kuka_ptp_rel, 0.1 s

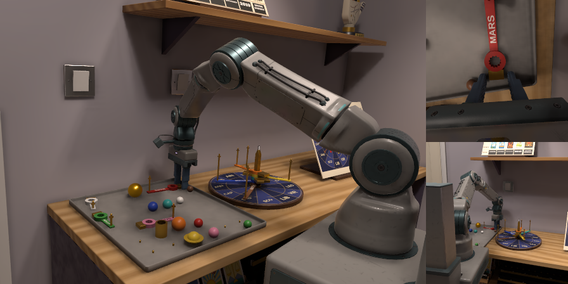R joints -11 60 -31 74 34 55 76, 684 -70 19, 0 1 -100, 97 -23 0, 37. Torso joints 507. Base. Camera -127 722 423, 64 -74 -22, -75 -66 6

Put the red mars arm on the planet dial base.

PTP_REL {A1 0.00, A2 0.06, A3 0.00, A4 -0.07, A5 0.00, A6 0.03, A7 0.02}
GRIP(0.3)
